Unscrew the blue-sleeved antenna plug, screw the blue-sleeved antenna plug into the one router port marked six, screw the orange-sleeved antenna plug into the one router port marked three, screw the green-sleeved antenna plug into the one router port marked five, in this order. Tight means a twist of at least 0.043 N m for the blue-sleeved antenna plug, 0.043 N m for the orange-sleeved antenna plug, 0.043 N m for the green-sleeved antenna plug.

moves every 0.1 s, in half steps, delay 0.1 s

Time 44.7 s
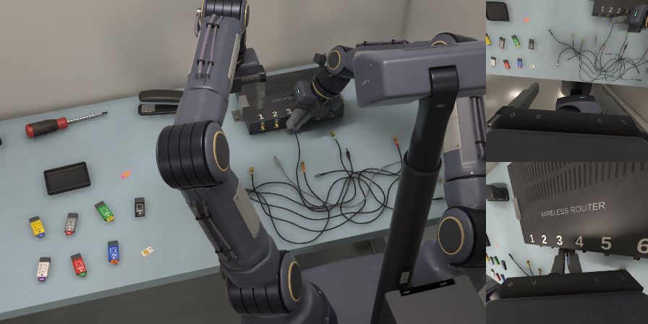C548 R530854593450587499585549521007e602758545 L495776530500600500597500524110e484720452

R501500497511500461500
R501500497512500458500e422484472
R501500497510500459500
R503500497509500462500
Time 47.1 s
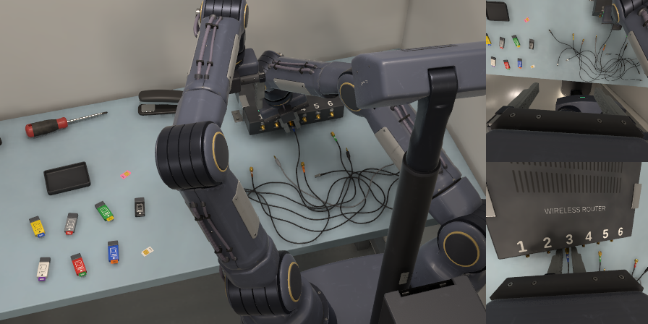C548 R531854593519597516594477524016e566758532 L495776530500600500597500524110e484721452

R499498498489500539500
R499498498490500541500
R502498499492500540500
R501498497491500538500
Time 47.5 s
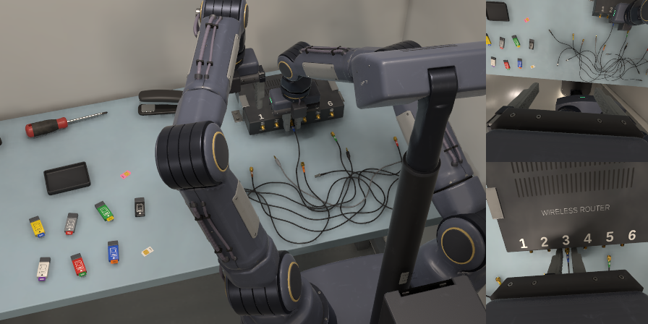C548 R530854593491599509597507525016e581754537 L495776530500600500597500524110e484721452

R499498498489500539500
R499498498489500539500
R500498500490500541500
R501498497489500539484
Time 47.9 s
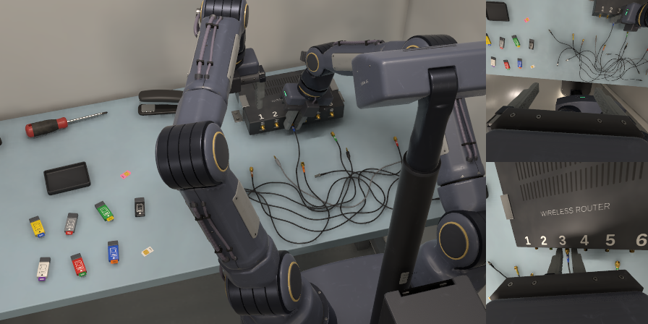C548 R530854593464593502591534523016e597757543 L495776530500600500597500524110e484721452

R501496497494500527500
R499498498497500511500
R499500498503500489500
R501500497507500470500
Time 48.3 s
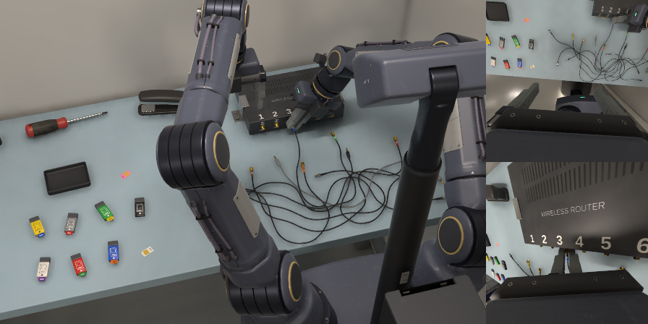C548 R530854593450587499585549521007e602759545 L495776530500600500597500524110e484721452

R501500497510500459500
R501500497510500459500
R501500497511500461500
R503500497510500459500
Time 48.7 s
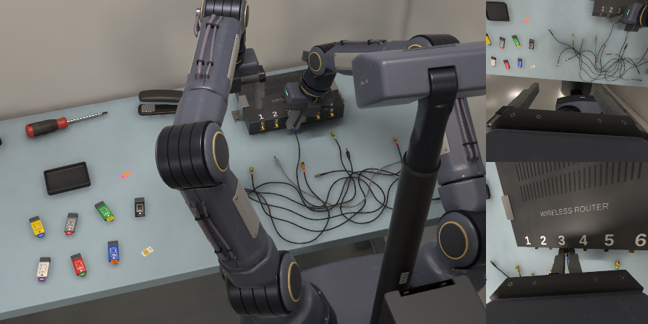C548 R530854593476597505594523524007e586754539 L495776530500600500597500524110e484721452

R503500497510500459500
R503500497510500459500
R503500495510500459500
R503500495510500459500
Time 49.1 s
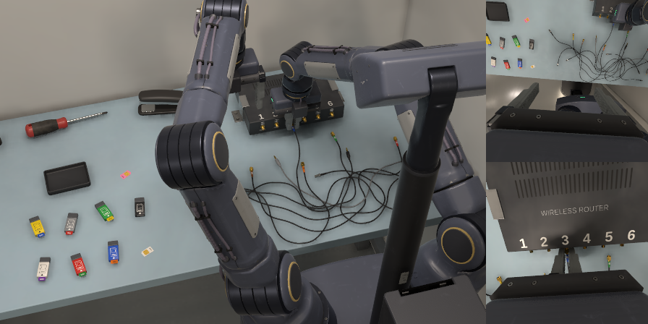C548 R531854593505599512597493524007e570756533 L495776530500600500597500524110e484721452

R505500494509500462500
R505500494508500460500
R504500492510500459500
R506500492509500462500
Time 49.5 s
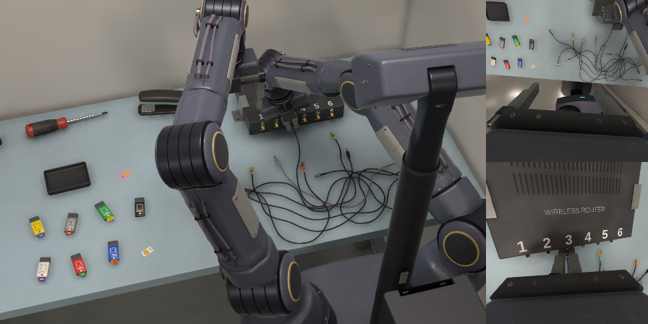C548 R531854593532593519591464523007e557764528 L495776530500600500597500524110e484721452

R504500492505500475500
hold
hold
hold
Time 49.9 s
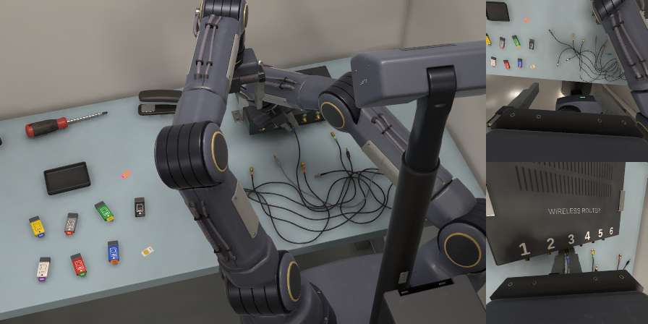C548 R531854593544587523585451522007e552768527 L495776530500600500597500524110e484721452

R505500494499502498510
R503500497500502500509
R503500497496500514500
R501500497491500530500
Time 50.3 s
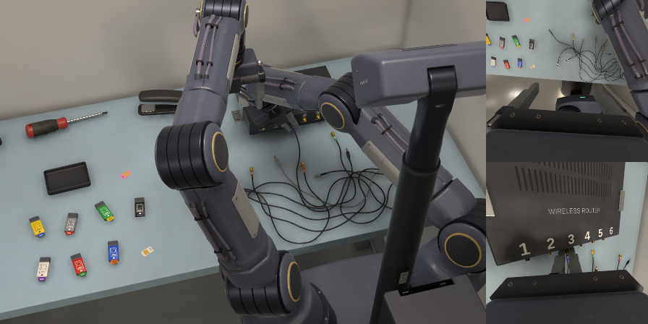C548 R531854593544587522585452521008e553767527 L495776529500600500597500524110e484721452

R502498499489500539500
R500498500491502538500
R500498500491500538500
R499498498489500539500
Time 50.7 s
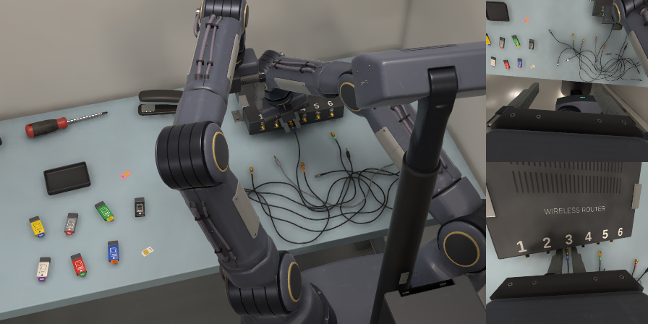C548 R531854593519597516594477523016e566758532 L495776530500600500597500524110e484721452

R499496498490500541500
R499498498490500541500
R499498498490500541500
R501498497490500541500
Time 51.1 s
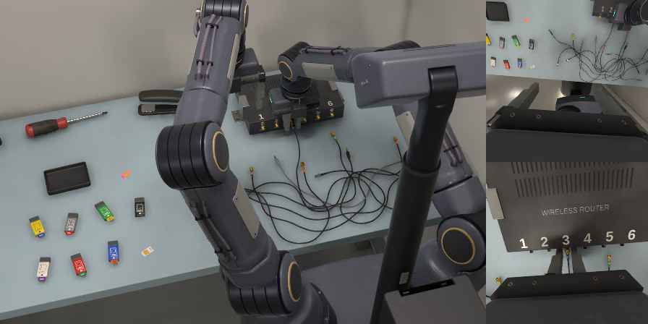C548 R530854593491599509597507524016e581754537 L495776530500600500597500524110e484721452

R501498497490500541500
R501498497490500541500
R499498498489500539500
R499498498491500537500
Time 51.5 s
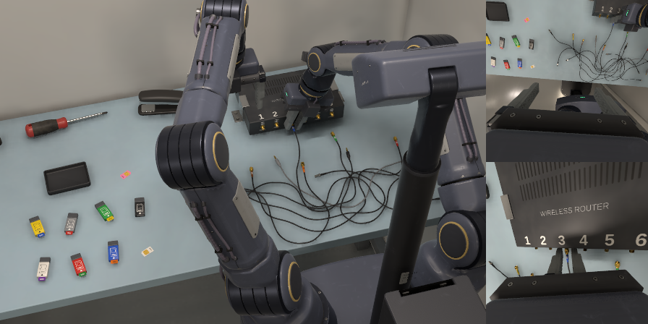C548 R530854593463593502591536523016e597757543 L495776530500600500597500524110e484721452

R499498498493500525500
hold
R499498498
R501498497500500500484
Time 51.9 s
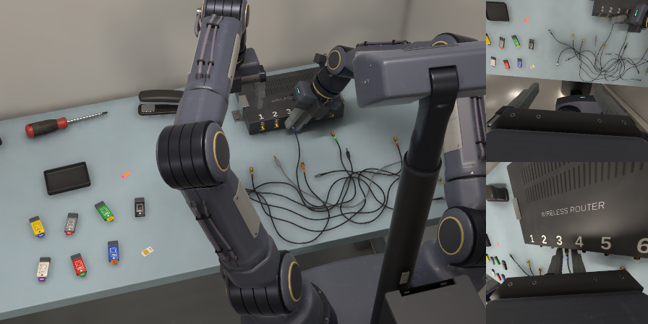C548 R530854593450586498584549521016e604759546 L495776530500600500597500524110e484721452

hold
R502498499
hold
hold
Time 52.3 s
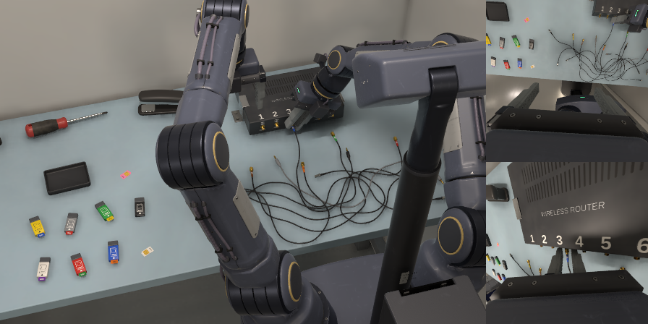C548 R530854593450586498584549521008e604759546 L495776530500600500597500524110e484721452

hold
hold
hold
R501500497504500486500
R501500497508500472500
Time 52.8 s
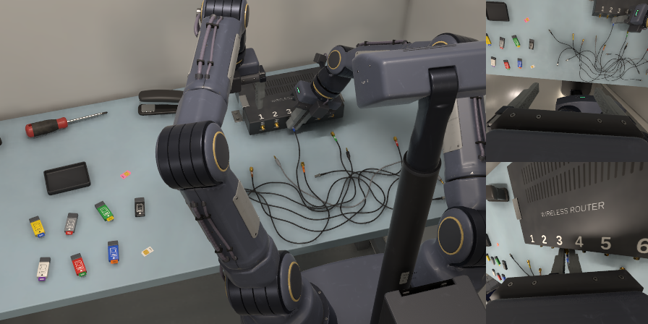C548 R530854593452588499586547521007e602758545 L495776530500600500597500524110e484721452

R501500497509500463500
R501500497508500464500
R501500497508500464500
R501500497510498465500
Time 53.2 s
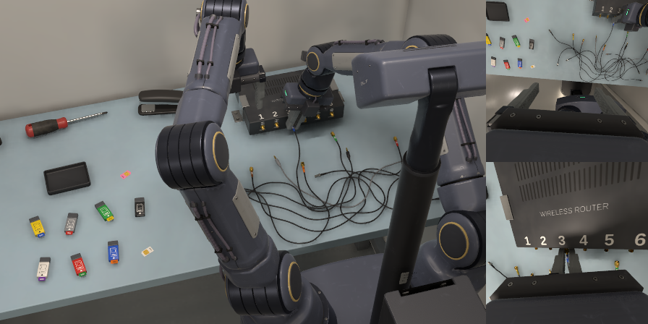C548 R530854593477597505595521523007e586754539 L495776530500600500597500524110e484721452

R501500497510498465500
R503500497509500463500
R503500497509500463500
R503500497508500466500
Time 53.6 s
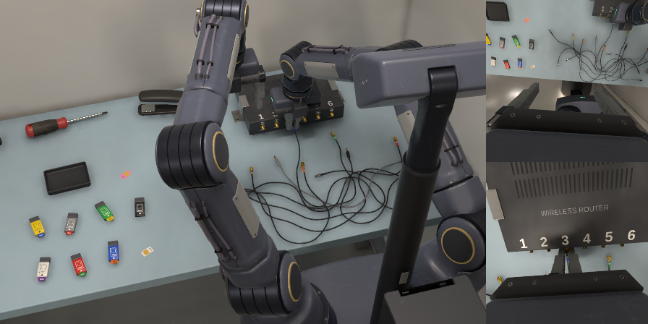C548 R531854593503599512597494524007e572756534 L495776530500600500597500524110e484721452

R503500497508500466500
R503500497508500464500
R505500496509500462500
R505500496509500463500
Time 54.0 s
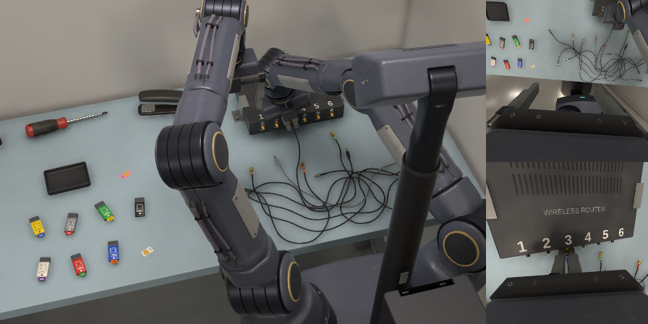C548 R531854593529594518592468523007e559762529 L495776530500600500597500524110e484721452

R505500496509500463500
R505500496508500464500
R505500496508500464500
R505500494508500466500
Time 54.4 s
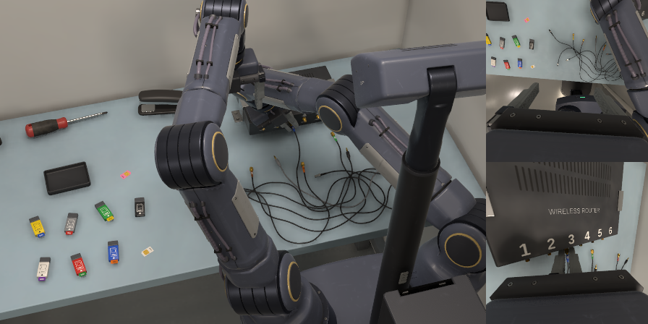C548 R531854593552582523580444520007e549773526 L495776529500600500597500524110e484721452

R503498497506500479500
hold
R504500499500500500500
hold
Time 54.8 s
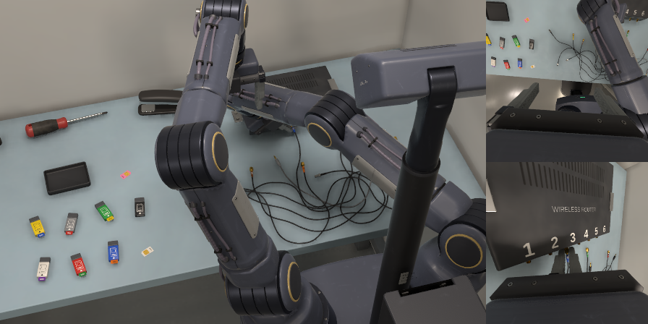C548 R531853593559576526575436518007e546778525 L495776530500600500597500524110e484721452

R503500497
R507498487
R514498479
R535496485
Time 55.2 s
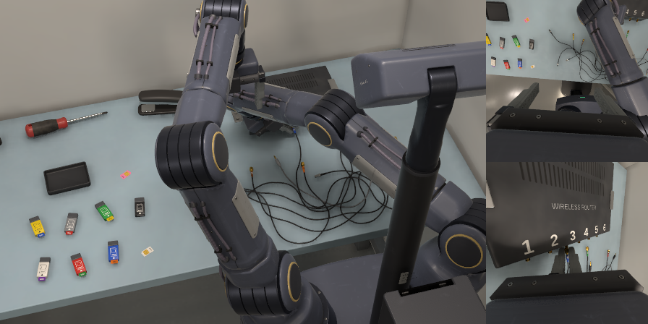C548 R533854591559576526574436518007e546775524 L495776530500600500597500524110e484721452

R558498497499500503500
R578498509499500504500
R585498517498500507500
R582498520
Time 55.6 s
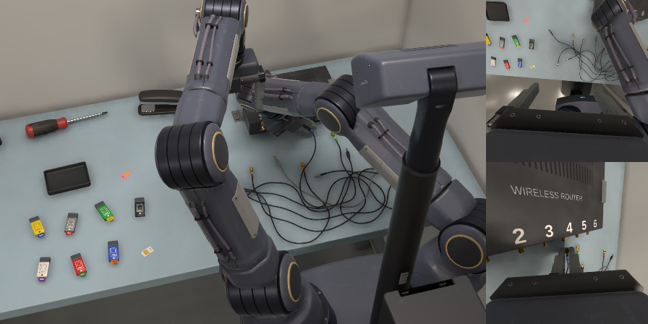C548 R547853592557578525576438519007e552765524 L495776530500600500597500524110e484721452

R576498522499500504500
R551498522
R524498522
R505498515
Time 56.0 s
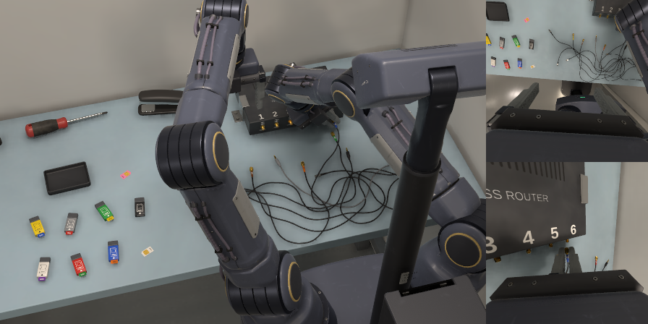C548 R557853597556579525577440519007e558761528 L495776530500600500597500524110e484721452

hold
hold
hold
R502500499
R500502500501500502500
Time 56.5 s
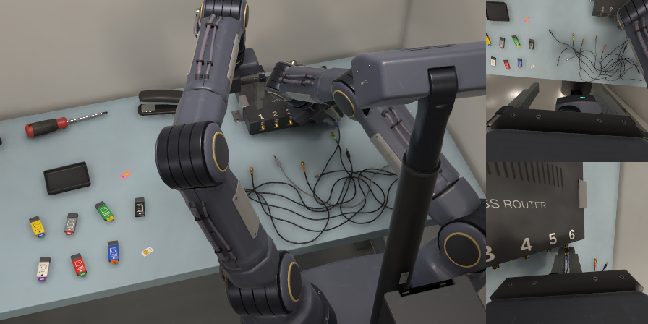C548 R557853598556579525577439519007e558762528 L495776530500600500597500524110e484721452

hold
hold
hold
R502498499498500501500
hold
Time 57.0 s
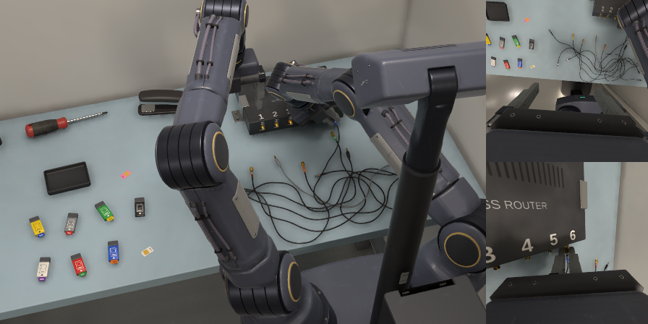C548 R557854598555580525578440519007e558762528 L495776530500600500597500524110e484721452

R503498501
R501498504
R499498504
R499498504
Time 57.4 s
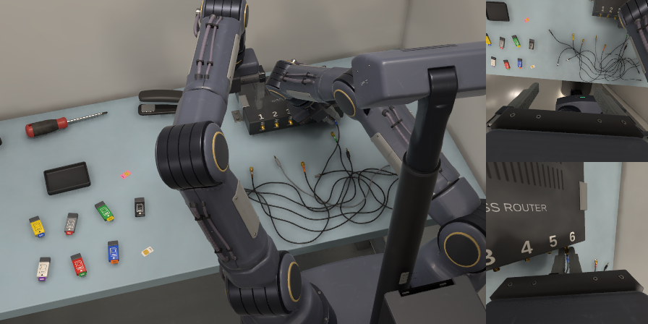C548 R557854599555580524578440520007e558763529 L495776530500600500597500524110e484721452

R500498506
hold
R501498502
hold
hold
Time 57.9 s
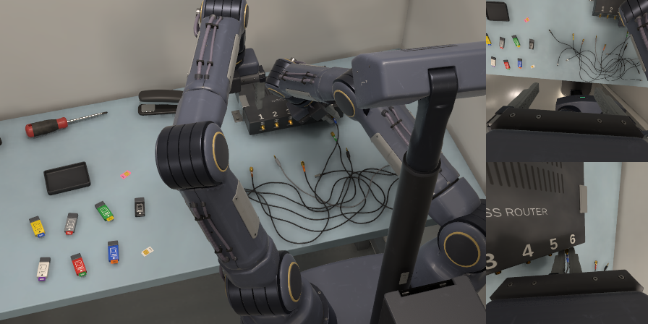C548 R557853600555580524578440520007e558763529 L495776529500600500597500524110e484721452

R501498502497500516500
R501498502493500532500
R501498502492500540500
R501498502492498540500
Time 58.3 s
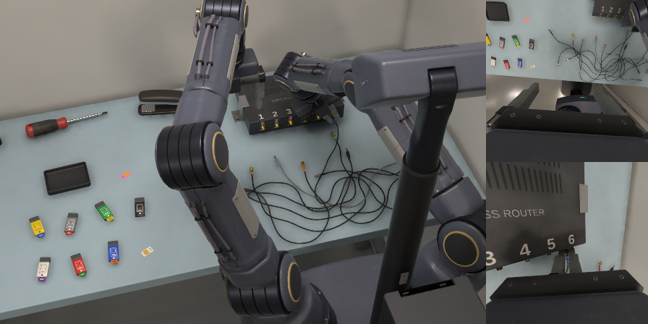C548 R557854600540589520587456522007e566758532 L495776529500600500597500524110e484721452

R501498502492500540500
R499498503492500540500
R499498503492500540500
R499498503492500540500
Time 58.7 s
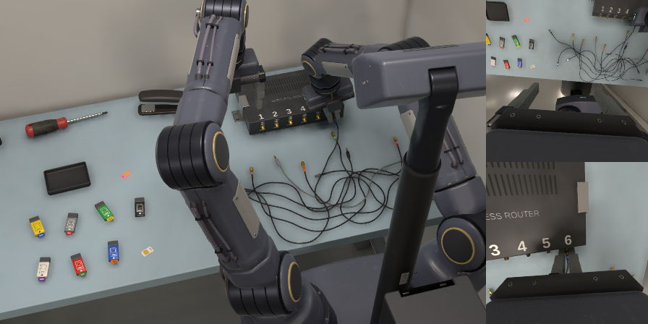C548 R556854600513598513596484524007e582752536 L495776530500600500597500524110e484721452

R501498502492500540500
R501498502492500540500
R501498502492500540500
R501498502492500540500
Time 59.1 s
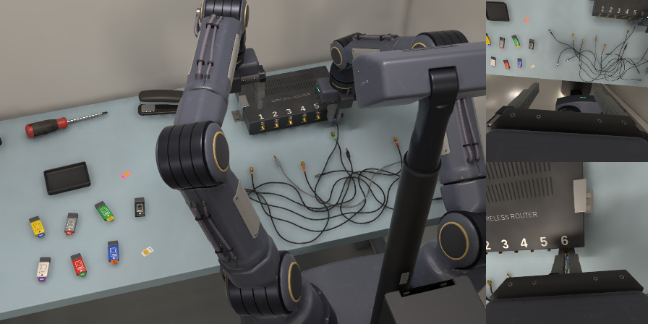C548 R556854599484599506596514524007e598751540 L495776530500600500597500524110e484721452

R501498502492500540500
R501498502492500536500
R501498497495500525500
R503498495
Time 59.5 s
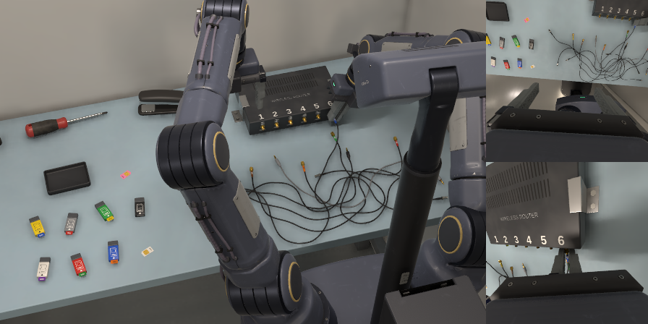C548 R556854599460592500589539523007e612756543 L495776530500600500597500524110e484721452

R502498493501502502500
hold
hold
hold
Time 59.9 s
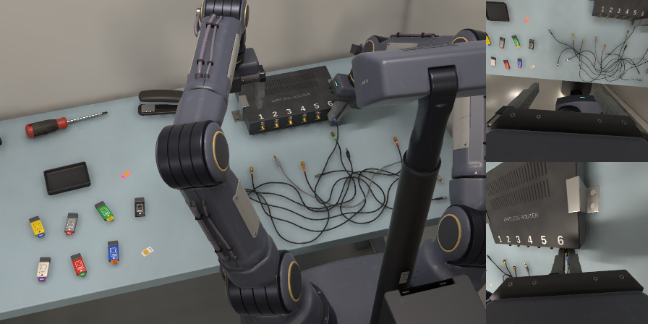C548 R556854599459591501589539522007e613755543 L495776530500600500597500524110e484721452

R502498493498498501510
R502498493498498501509
hold
R504498492499500498500
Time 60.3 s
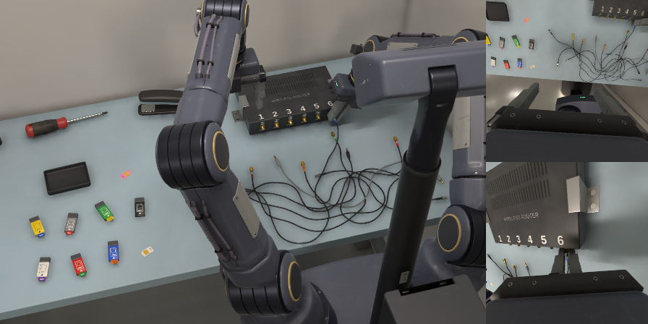C548 R556854599459591501589540523007e613755543 L495776530500600500597500524110e484721452

hold
R501496497
R500500500499500498500
R499502503503500484500
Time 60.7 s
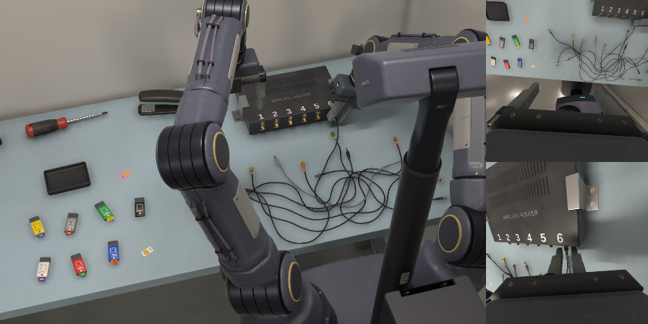C548 R556854599460592501589539522016e613755543 L495776530500600500597500524110e484721452

R499502503507500470500
R498500501511500463500
R501500497510500459500
R501498497510500459500
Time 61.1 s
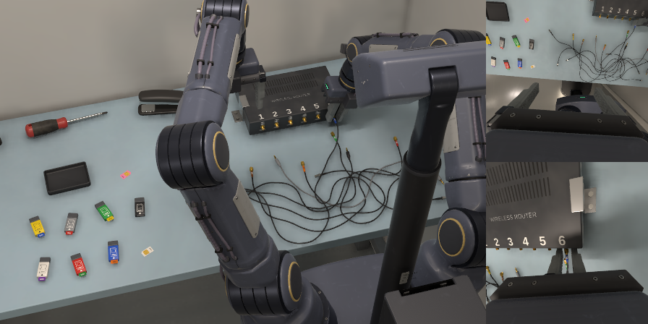C548 R556854599483598506596515524016e599751540 L495776530500600500597500524110e484721452

R502498499510500459500
R502498499511500461500
R502498499511500461500
R504498499511500461500
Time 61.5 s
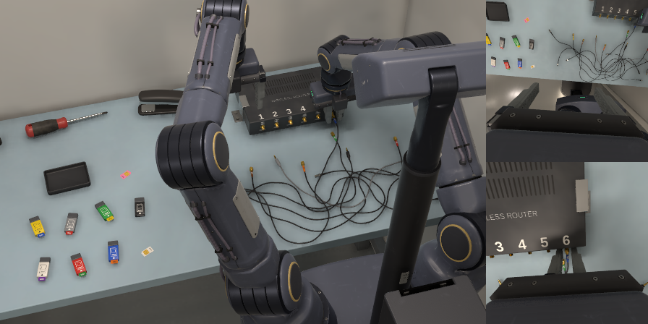C548 R556854600511599513596486524016e583751536 L495776530500600500597500524110e484721452

R504498499510500459500
R504498499510500459500
R501498497510500459500
R501498497511500461500
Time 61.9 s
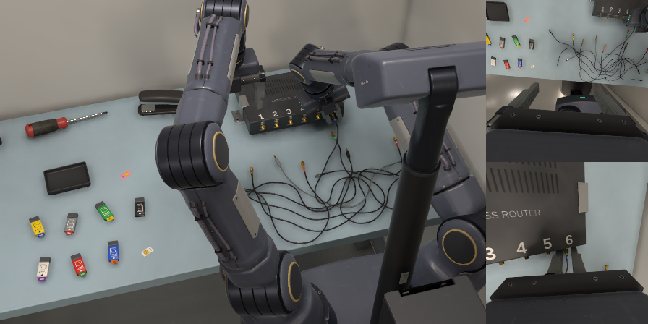C548 R557854600539590520588457522016e567757532 L495776530500600500597500524110e484721452

R504498499509500463484
R504498499507500475500
hold
R502500499497500511500
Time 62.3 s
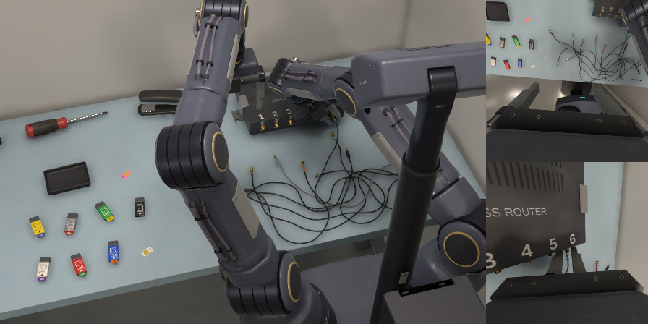C548 R557854600554580524579441519016e559763529 L495776530500600500597500524110e484721452

R501500497493500530500
R501500497491500538500
R501500497489500539500
R499500498489500539500
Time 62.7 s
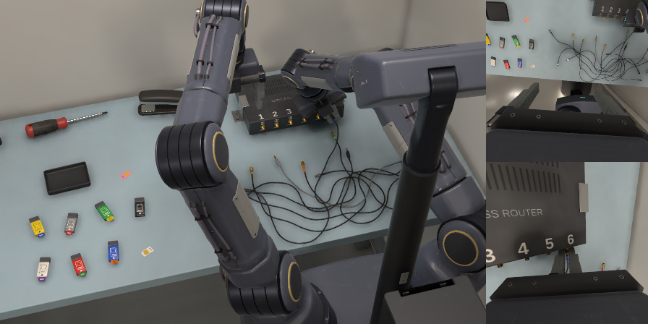C548 R557854599533592519590463523007e570755532 L495776530500600500597500524110e484721452

R499500498490500541500
R499500498492500540500
R499498498491500538500
R499500498489500539500
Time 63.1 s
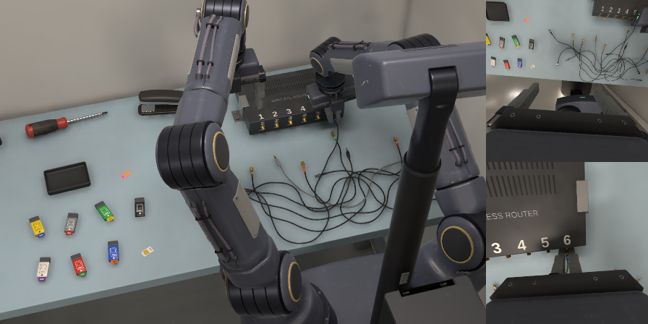C548 R556854599505599512597492524007e585751536 L495776530500600500597500524110e484721452

R499500498489500539500
R499500498491500538500
R499500498491500538500
R499500498491500538500
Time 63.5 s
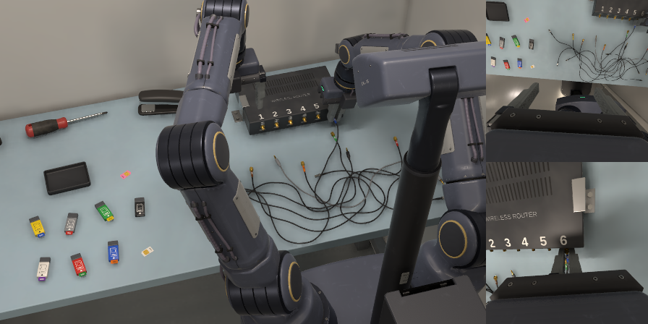C548 R556854599477597505595522524007e602752541 L495776530500600500597500524110e484721452

R499498498491500537500
R501498497495500523500
hold
hold
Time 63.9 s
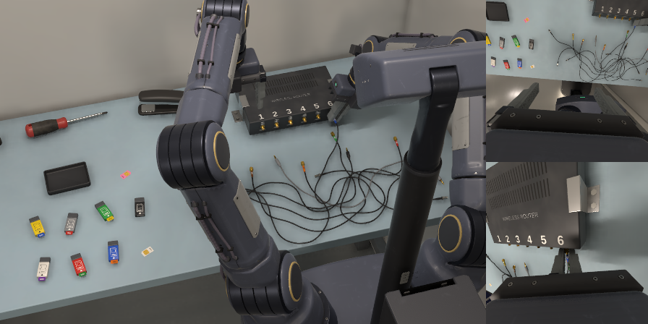C548 R556854599460592501589539523007e612755543 L495776530500600500597500524110e484721452

hold
R502498499499500498510
R502498499501500496509
R502500499503500484500
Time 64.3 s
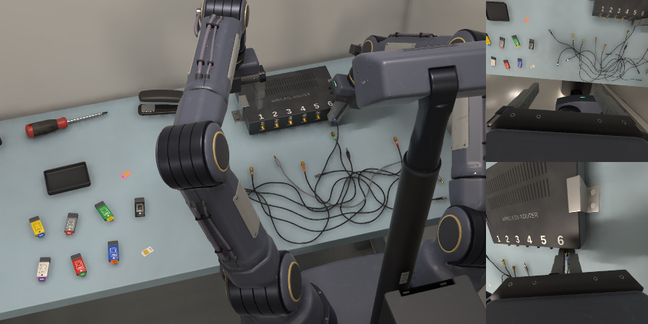C548 R556854599461592501590537523007e611755543 L495776530500600500597500524110e484721452

R502500499506500473500
R501500497510500465500
R501498497511500463500
R501498497511500461500
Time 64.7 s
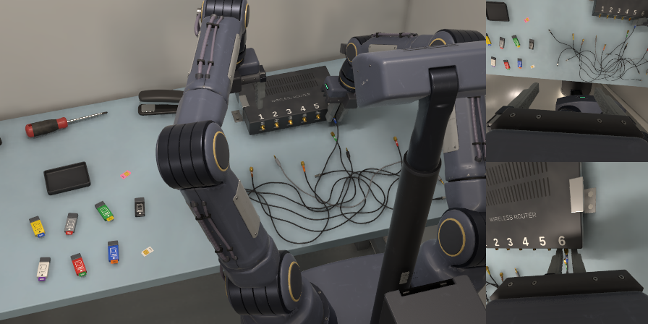C548 R556854599483598507596515524016e599751540 L495776530500600500597500524110e484721452

R502498499510500459500
R502498499510500459500
R502498499511500461500
R503498497510500459500
